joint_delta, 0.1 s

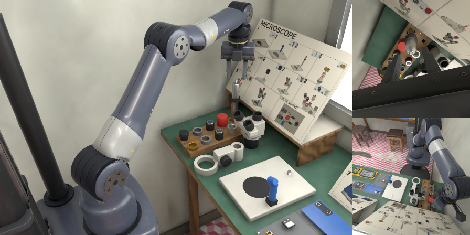R joints -21 53 34 0 93 -30, 629 218 222, 0 0 -100, 78 -63 1, 42. Torso joints 408. Base. Camera -2 -611 766, 34 75 -57, 89 -45 -6

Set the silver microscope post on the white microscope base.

R500501504500496500500 B500500500
